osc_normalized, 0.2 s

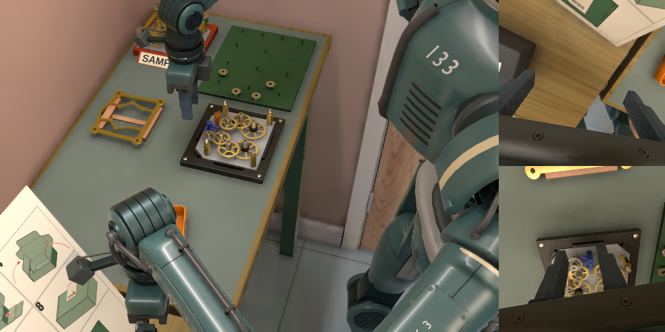R 458 -277 87, -2 1 -100, -14 -99 -1, 35. L 456 205 137, 0 0 -100, 0 -100 0, 110. Base. Camera 331 665 940, 1 -68 -73, -100 -3 1

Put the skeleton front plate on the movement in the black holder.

[0.229, -0.164, 0.009, 0.002, 0.001, -0.037, 0.29, 0.000, 0.000, 0.000, 0.000, 0.000, 0.000, -1.00, 0.000, 0.000, 0.000]
